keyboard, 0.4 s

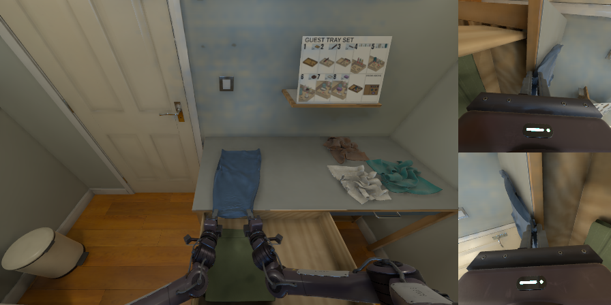R 93 709 334, -14 36 92, -1 93 -37, 8. L -62 710 333, 13 37 92, -1 -93 37, 10. Base. Head 0 43. Camera 1516, 0 68 73, 100 0 0

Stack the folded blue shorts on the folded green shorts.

R> a1 r2 s2 x2 L> a1 r1 s3 x5
